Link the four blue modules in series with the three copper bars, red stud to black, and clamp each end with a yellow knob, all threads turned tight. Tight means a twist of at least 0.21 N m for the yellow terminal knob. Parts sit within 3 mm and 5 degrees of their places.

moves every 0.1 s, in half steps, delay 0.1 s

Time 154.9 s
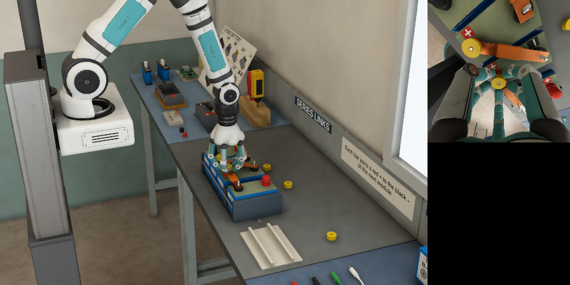C527 R504724658500600500546500411033t500476646i523493646m514520646r486520646l477492647e463569644

R499498498500394500500
R499498498500394500500
R499498498500394500500
R498498499500392500500
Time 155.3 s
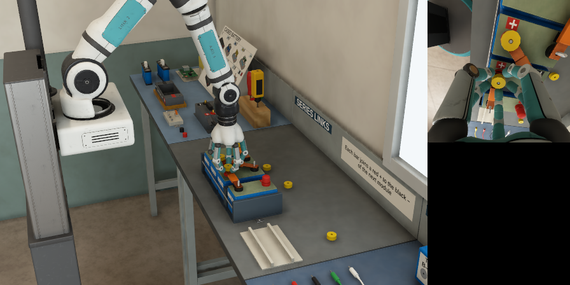C527 R504724657500600500596500471034t500475647i524492647m514520646r485520646l476492647e463569644

R498498499500392500500
R499500498500394500500
R499500498500394500500
R499498498500392500500
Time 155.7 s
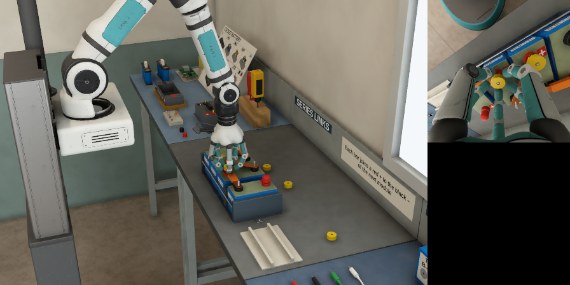C527 R504724658500600500588500548034t500475647i524492647m514520646r485520646l476492647e463569644

R499498498500392500500
R499498498500394500500
R499498498500394500500
R499498498500394500500
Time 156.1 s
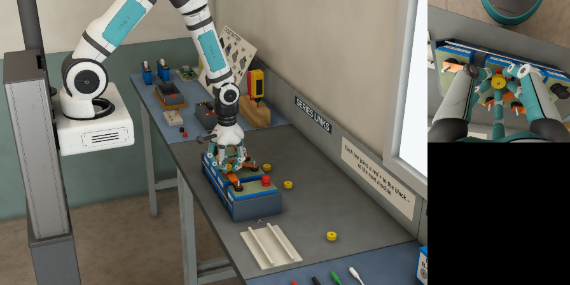C527 R504724658500600500527500596034t500475647i524492647m514520646r485520646l476492647e463569644

R499498498500392500500
R499498498500392500500
R499498498500394500500
R499498498500394500500
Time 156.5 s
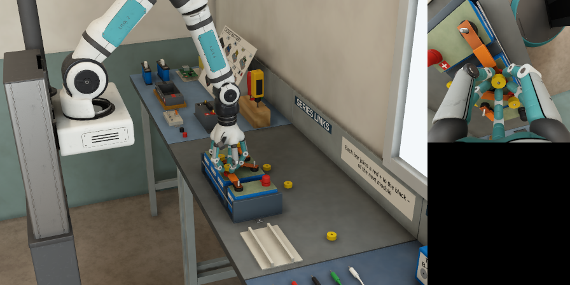C527 R504724657500600500450500586034t500475647i524492647m514520646r485520646l476492647e463569644

R499498498500392500500t500503500i497501500m499498500r502498500l503501500
R498498499501392498500t500506500i495502500m497496500r503496500l505502500
R498498499501406498500
R499500498500446500500t500506500i495502500m497496500r503496500l505502500
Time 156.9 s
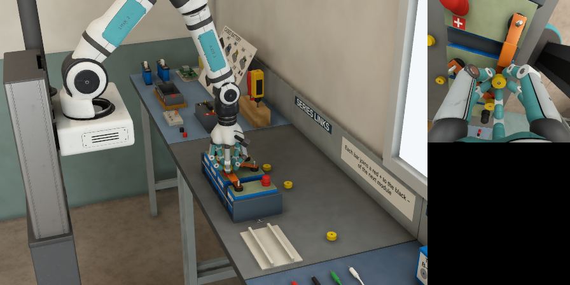C527 R504724658500600500403500524030t500477647i522493647m514519647r486519647l478493647e463569644

Rt500502500i499500500m499498500r503496500l505502500
Rt500500499m501500500r503496500l501500500
Rt500503498i496500498m498497498r501498498l503501498
R499500498500514500500t500509496i489503495m494491495r505493495l510503494
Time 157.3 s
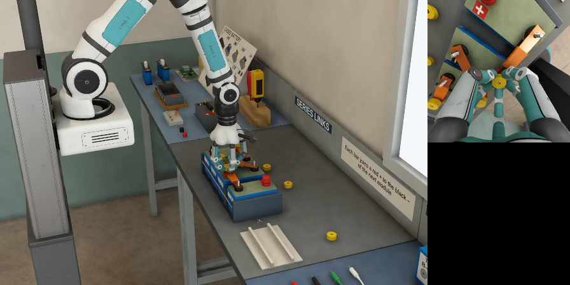C527 R504724658500600500400500501024t500480647i520495647m512517647r489516647l481494648e463569645

R499498498500554500500t500513494i483505491m490486491r509488491l516505491
R499498498500590500500t500513494i483505491m490486491r509487492l517505491
R499498498500604500500i483505490m489486490r509487491l517505490
R499498498500606500500t500513493i482505490m488485490r510486491l518505490
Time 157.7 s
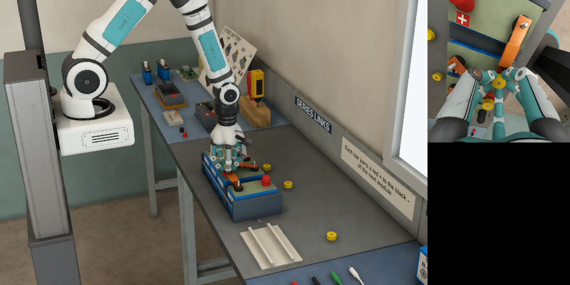C527 R504724658500600500407500536021t500482647i519495646m511516646r489515646l482495646e463569645

R499498498500608500500
R498498499501608498500
R498498499501606498500i482504490l518504490
R499496498502606501500
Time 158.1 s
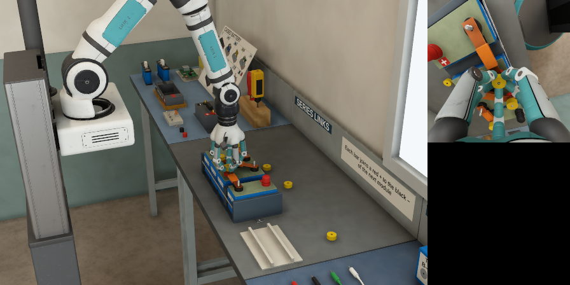C527 R504725657500600500460501592021t500482647i518495646m511515646r489515646l482495646e463569645

R498498499502608501500
R498498499500608500500
R498496499500606500500
R498498499500606500500
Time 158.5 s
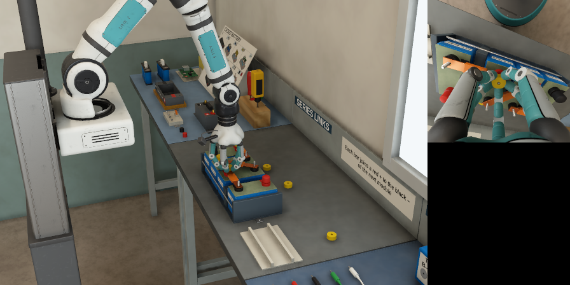C527 R504725657500600500538500593021t500482647i518495646m511515646r489514646l482494646e463569645

R498498499500608500500
R498496499501608498500
R498496499501608498500
R498496499502606501500
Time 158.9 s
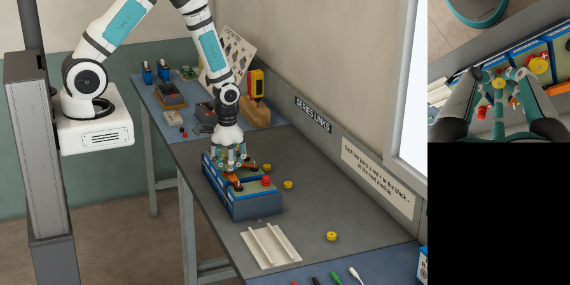C527 R504725657500600499593500538021t500482647i518495646m511515646r489514646l482494647e463569645

R498496499502606501500
R500496500500608500500
R500496500500608500500
R498496499501608498500
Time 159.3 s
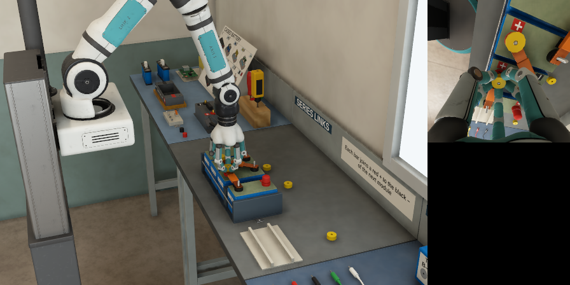C527 R504725657500600500592500460021t500482647i518495646m511515646r489515646l482494647e463569645

R498496499501606498500
R500496500500606500500
R501496498500608500500
R501496498501608498500i482503490r511486490l519504489
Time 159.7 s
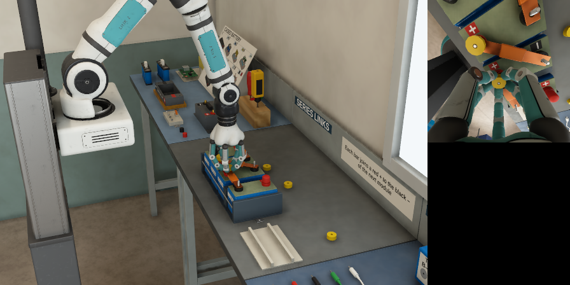C527 R504725657500600500536500407021t500482646i518495646m511516646r489515646l482494647e463569645

R498496499501608498500
R500496500500608500500
R501496498500604500500t500511495i485503493m490488492r509489492l515503492
R499496498501588498500t500504498i494501497m496495497r503495497l506501497
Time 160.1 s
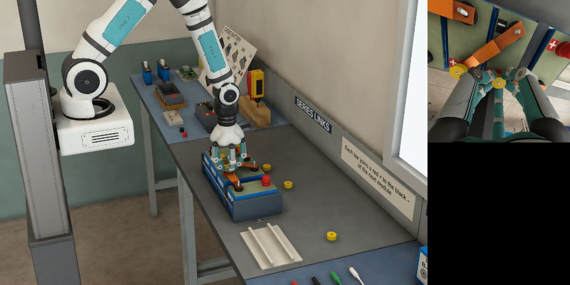C527 R504725657500600500458500409021t500482646i518495646m511515646r489515646l482494646e463569645

R499496498501564498500t500499500i501500500m500501500r499500500l499500500
R501496498500516500500
R501498498500468500500m500501500r500501500
R498498499500430500500t500499499i500500499m500500499r500501499l500500499
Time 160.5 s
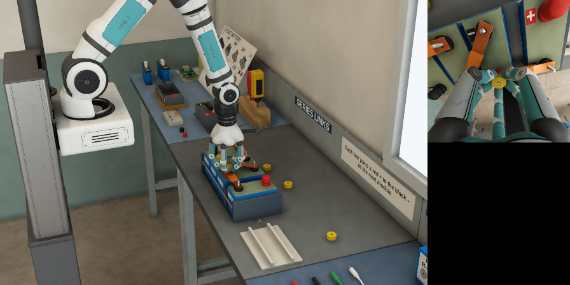C527 R504724657500600500424500435024t500480647i520495647m512517647r488516647l480494647e463569645

R499498498500406500500t500497499i502498499m502501499r500502499l498499499
R499498498500394500500t500495499i504497499m504503499r498504499l496498499
R499498498500392500500t500496500i504497500r498504500l496499500
R499498498500392500500i502498501m502502501
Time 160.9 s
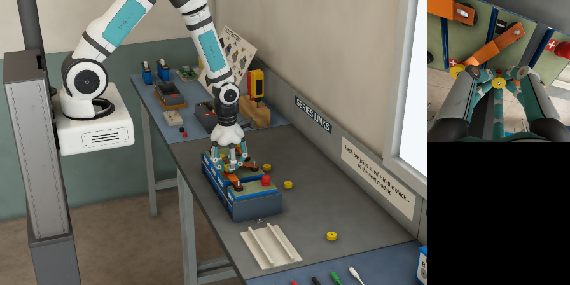C527 R504724658501600500477500403028t500478646i521494646m513518646r487518646l479493646e463569645

R499498498500394500500r499501501
R499498498500394500500
R499500498500394500500
R499500498500392500500
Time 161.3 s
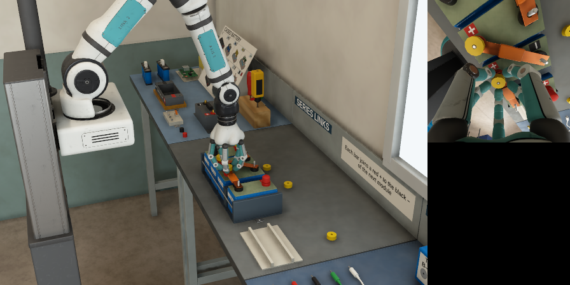C527 R504724658501600500553499415034t500476646i524492647m515520647r485521647l477493646e463569644

R499498498499392502500
R499498498499394502500
R499498498500394500500
R499498498500394500500
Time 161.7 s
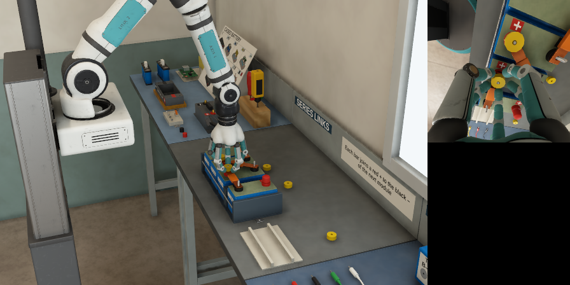C527 R504724658500600500598500479034t500476646i524492647m515520647r485520647l477493646e463569644

R499498498500392500500
R498498499500392500500
R498498499500394500500
R499498498500394500500
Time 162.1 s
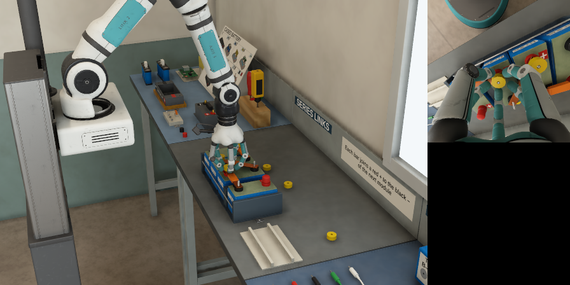C527 R504724658500600500583500555034t500476646i524492647m515520647r485520647l477493646e463569644

R499500498500392500500
R499500498500392500500
R499498498500394500500
R499498498500394500500
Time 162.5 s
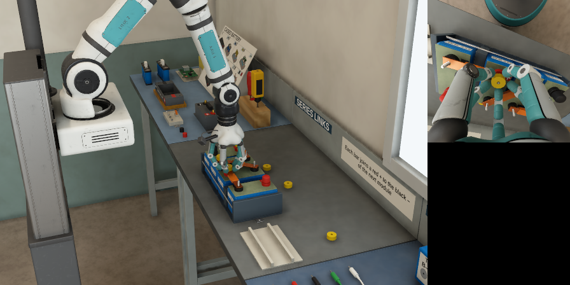C527 R504724658500600500519500598034t500476646i524492647m515520647r485520647l477493646e463569645

R499498498500394500500
R499498498500392500500
R499498498500392500500
R499498498500394500500i499500500m499499500r501499500
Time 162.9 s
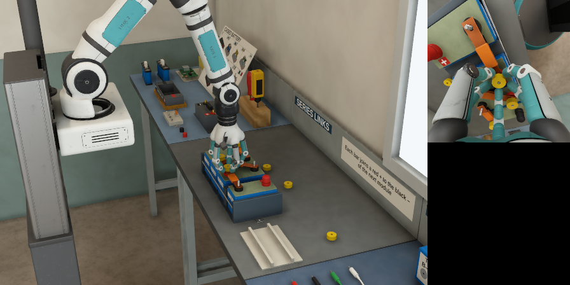C527 R504724658500600500443500582034t500476646i524492647m515520647r485520647l477493646e463569644

R499498498500394500500t500503501i496502500m497496500r503496500l503501501
R499498498500394500500t500504501i495502500m496495500r504495500l504501501
R499498498500420500500t500505500i495502499m496495499
R498498499500462500500t500506500i495502500m496495500r504495500l506502500
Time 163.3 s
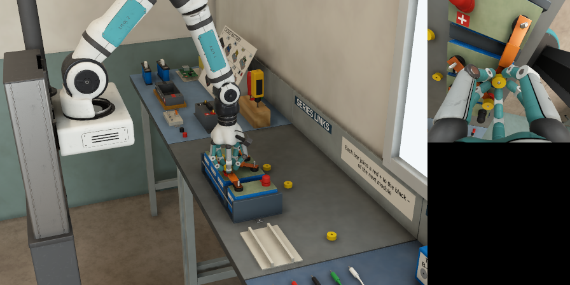C527 R504724657500600500402500517028t500478647i521493647m513518647r487518647l478493647e463569644

Rt500506499i499500499m500499499r504495499l506502499
Rt500501499m499497499r501498499l502501499
R499500498t500506496i491502495m494491494r505493495l508503495
Rt500509495i485504493m490486492r508489492l513504493
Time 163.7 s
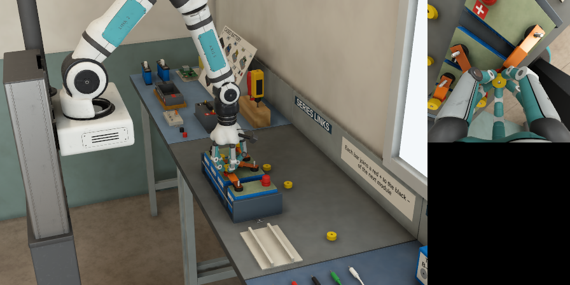C527 R504724658500600499400500501024t500480647i520494647m512517648r489515648l481494647e463569645

R499498498502510499500t500510495i485504493m490487492r509489492l513504493
R499498498502550499500i487504493m491488492
R501498498500588500500
R501498498500604500500t500510495i486504493m490488492r509489493l514504493
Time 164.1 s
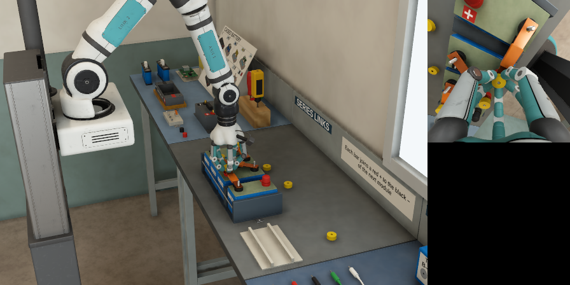C527 R504724658500600500403500525021t500481646i518494646m511515647r489514647l482494647e463569644

R499498498500608500500t500511494i485504492m489486491r510487491l515505491
R499498498500608500500t500512493i483505490m488485489r511486490l517505490
R499498498500608500500t500513493i482505490m488484489r511485489l518505489
R499496498500608500500l518505490
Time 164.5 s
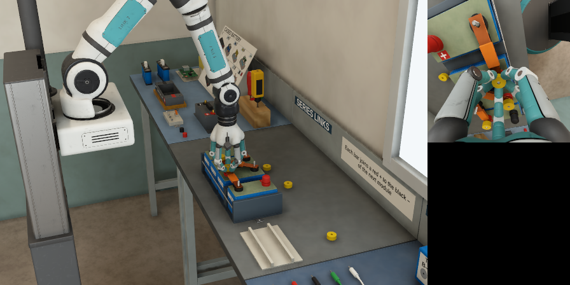C527 R504725658500600500450500587021t500482646i518495646m511515647r489514647l482494647e463569644

R499496498500608500500
R499496498500608500500
R498496499500608500500
R498496499501608498500
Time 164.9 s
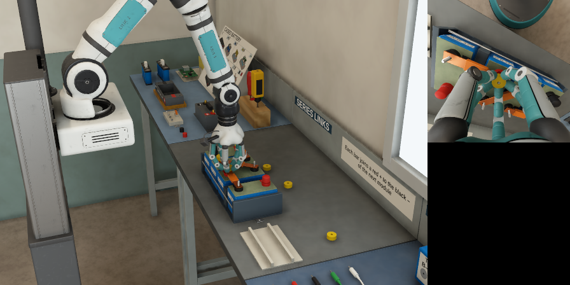C527 R504725657500600500528500596021t500481646i518495646m511515647r489514646l482494647e463569645

R499496498501608498500
R499496498502608501500
R498496499502608501500
R498496499500608500500
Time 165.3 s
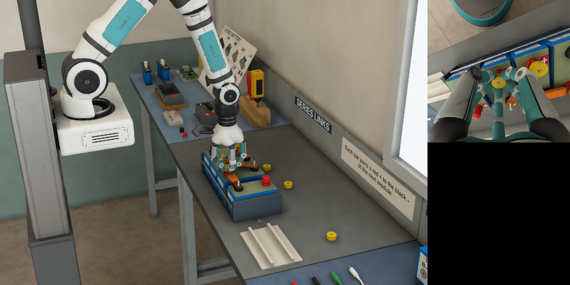C527 R504725657500600500588500547020t500481646i518495646m511515647r489514646l482494647e463569644

R498496499500606500500
R498496499500606500500m487485489r512486490
R498496499500602500500
R498496499501576498500
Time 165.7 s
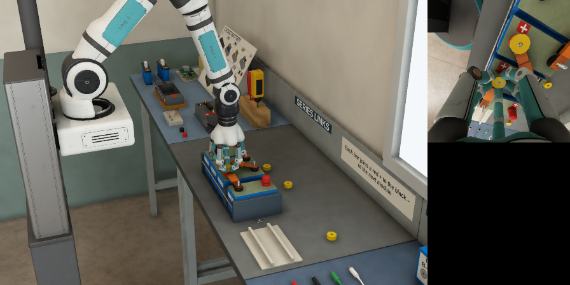C527 R504725657500600500596500470021t500481646i518495646m511515647r489514646l482494647e463569644

R498496499501550498500
R498496499500538500500
R500496500500534500500
R500496500500534500500
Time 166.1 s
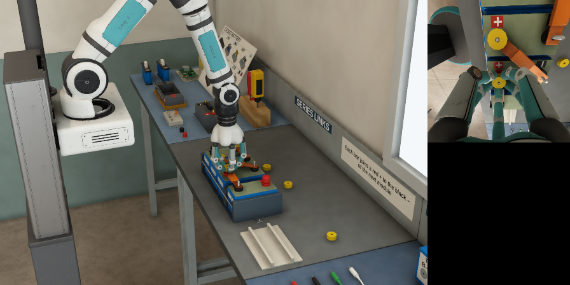C527 R504725657500600500577500437021t500482646i518495646m511515647r489514647l482494647e463569645

R498496499502540501500
R498496499502564499500
R500496500501586498500
R500496500500576500500
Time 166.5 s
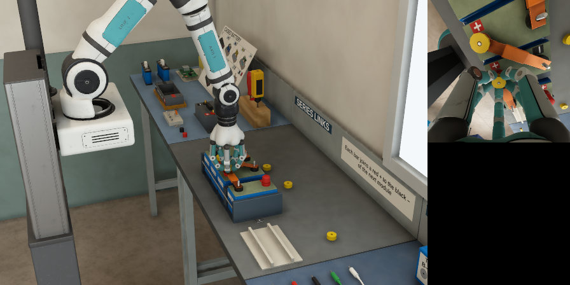C527 R504725657500600500547500412021t500482646i518494646m512515647r490515647l482495647e463569644

R500496500500552500500
R500496500500538500500i483507490m485486488r509484489l518503490
R500496500500536500500
R501496498500536500500i483508490m483486488l518501490
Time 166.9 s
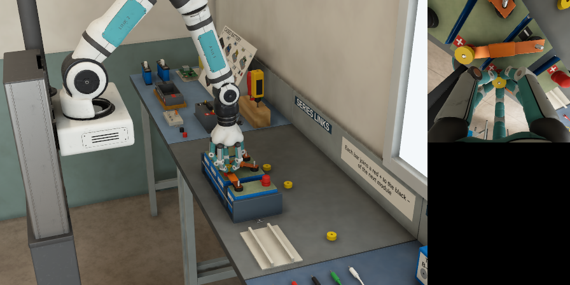C527 R503725657500600500510500400021t500482646i518493646m513515647r492516646l482496646e463569645

R501496498501536498500i484509490r507483490
R501496498501536498500
R501496498500536500500
R502496499502536501500t501513493i484510489m482487488r506482490l518499490
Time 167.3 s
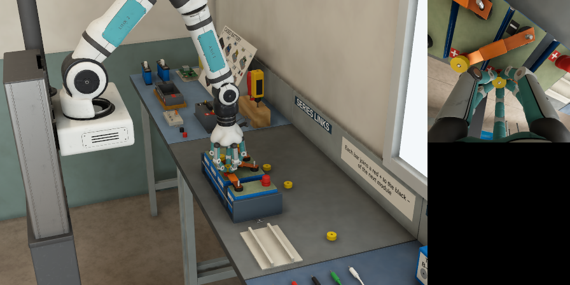C527 R503725657500600500484500401021t500482646i518493646m513515647r492516646l483496646e463569645

R502496499502536501500
R501496498500538500500t501513493i484511490r505482490
R501496498500540500500
R499498498500494500500t501513493i484512490r504481490l517498491
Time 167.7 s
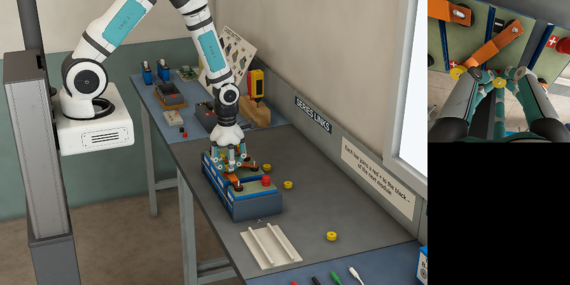C527 R503725658500600500459500409021t500482646i518493646m513515647r492516646l483496646e463569645

hold
Rt501513493i484513489
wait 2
Rt501510495i487507492m488488491r505487493l512500494
R501494496502500501500t500503499i496503498m495496498r501495498l504500498
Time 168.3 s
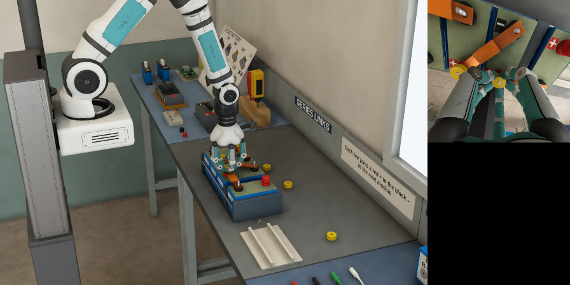C527 R503725658500600500465500406021t500482646i518494646m512516647r491515646l484494646e463569645

R504478493502492501500t500499500i501500500m500501500r499500500l499500500
R514464485500480500500m500501500
R541458464501460498500t500500499i501500500r500501499
R563468443500442500500t500498500i503499500m502502500r498503500l498500500
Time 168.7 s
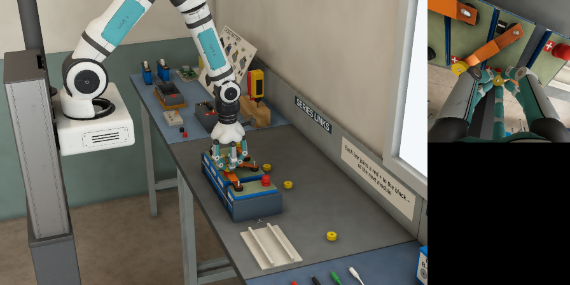C527 R505721657500600500472500404022t500480647i519494646m511516647r490515647l482493646e461567643

R573484437500428500500t500494500i506498500m504505499r495506500l494498500
R575494438500420500500t500494500l493498500
R573498437500414500500m503504500r496504500
R573498437500410500500
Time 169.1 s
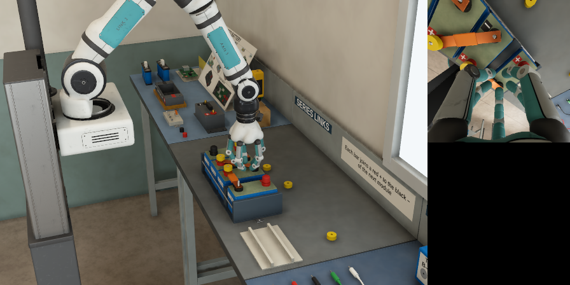C527 R520717644500600501522501403032t500476646i523492646m514520646r487520646l478493646e465569635

R573498437499410498500
R575498438499410498500
R575500438501410498500
R576500436500410500500
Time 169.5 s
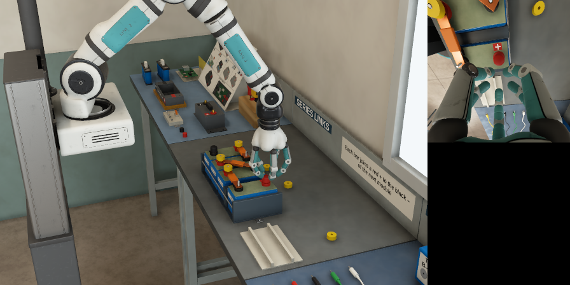C527 R536717631500600500578500437037t500474646i525492646m516522647r485522646l475492646e472575628

R576498436500410500500
R576498436501408498500
R576500436501406498500
R578506436499406498500
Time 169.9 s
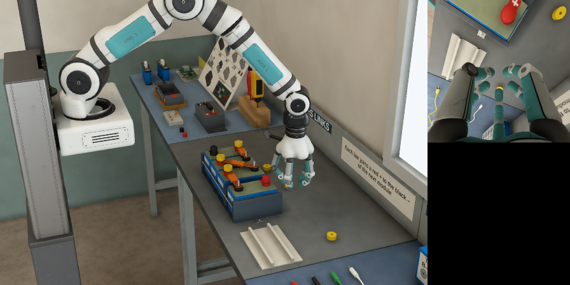C527 R553717617499600501600501500037t500474646i525492646m516522647r485522646l475492646e479584621

R578516436499406498500
R570538440501404498500
R562558449501402498500
R545576463499400498500
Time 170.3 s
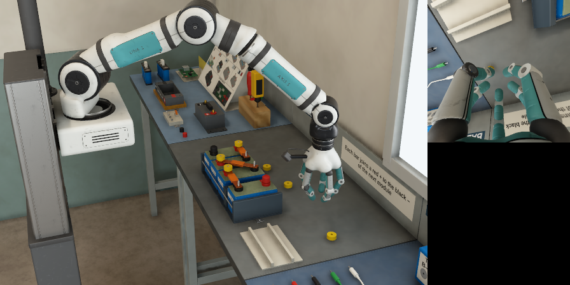C527 R570721604499600501576500565037t500474646i525492646m516522647r485522646l475492646e487600615

R529582477499402498500
R513568489501414498500
R503546497501430498500
R498524499499452498500
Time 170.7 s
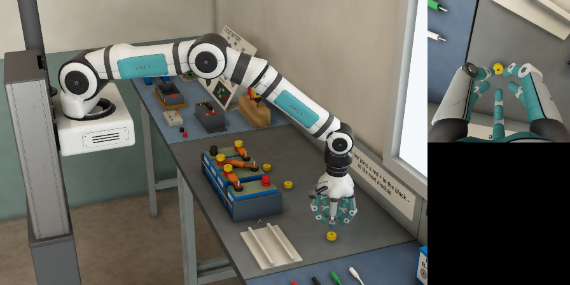C527 R577738597499600501517499599037t500474646i525492646m516522647r485522646l475492646e493620611

R498512501499470498500
R498504501501486498500
hold
R498498501500500500500
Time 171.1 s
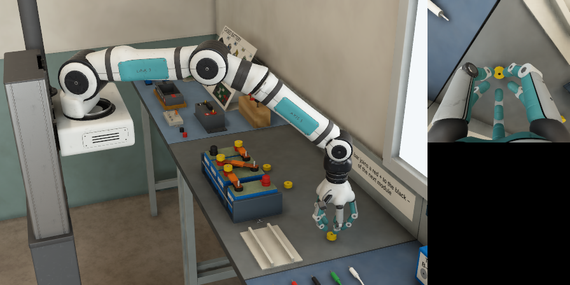C527 R577742597500600500491500600037t500474646i525492646m516522647r485522646l475492646e493623611

hold
R498500501
R496510501
R494524500498500499500
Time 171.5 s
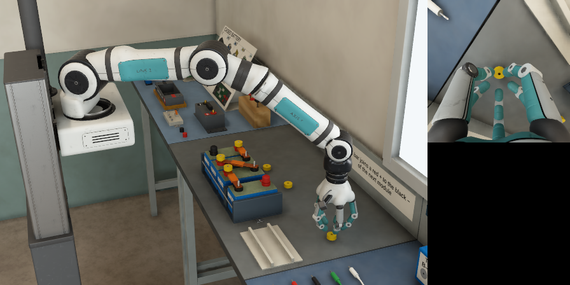C527 R577742598500600500491500600037t500474646i525492646m516522647r485522646l475492646e493623612

R496532501
R498532499t500501500m499499500r500499500
R498522499t500504500i496501500m497496500r502496500l504501500
R498512499
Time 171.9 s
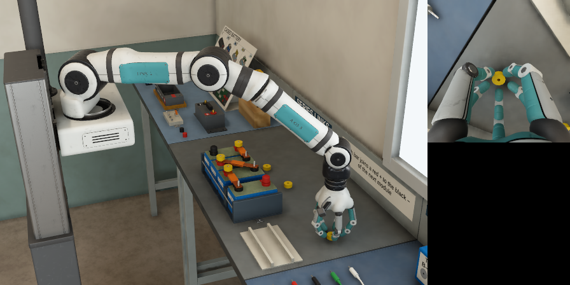C527 R577748598500600500491500600037t500474646i525492646m516522647r485522646l475492646e494628612

R498504501t500504500m497496500r503496500
R496502501t500504500i496502500m497496500r503496500l504501500
Rt500504500i496502500m497496500r503496500l504501500
Rt500504500i496502500m497495500r503496500l504502500
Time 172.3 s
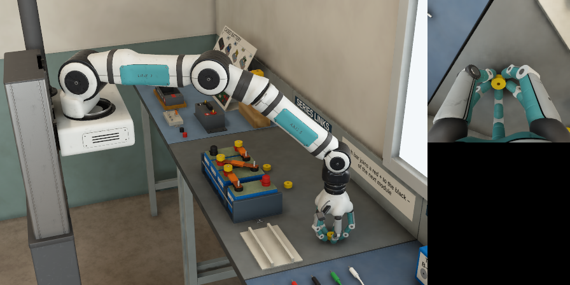C527 R577750597500600500491500600027t500479646i521493646m512517647r487517647l479493646e494630612

Rt500499500i499500500m499499500r500500499l504502500
Rt500503498i496501498m497496497r503496497l504501498
Rt500508495i489503494m493490493r507490493l510503494
Rt500513493i483506490m489485489r511485490l516505490
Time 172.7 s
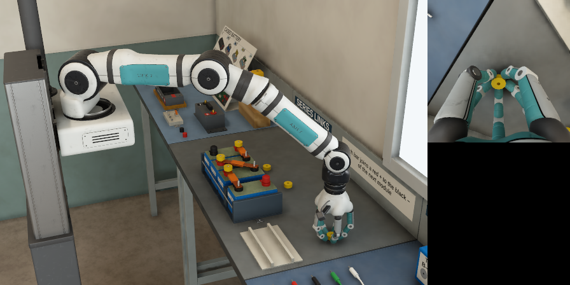C527 R577750597500600500491500600024t500479647i520494647m511516647r488517647l481494647e494630612

R498498501t500513493i482506490m489485489r511485490l517506490
R497498503i483506490l516505491
Rt500512494
hold
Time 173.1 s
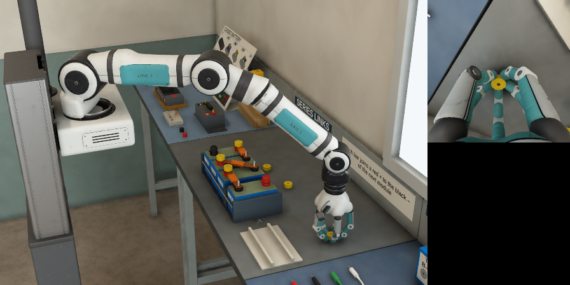C527 R577751598500600500491500600021t500481646i518494646m510514646r488515646l482494646e494630612

Ri484507491
hold
R498488501501498498500
R498470501501494498500
R493446502500490500500
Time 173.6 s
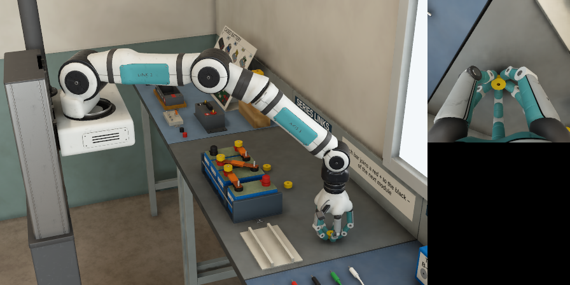C527 R577749598500600500490500599021t500481646i518494646m510515646r488515646l482494646e494629612

R486422506500482500500
R478408513500474500500l517504490
R464404519500468500500
R449412527499464502500
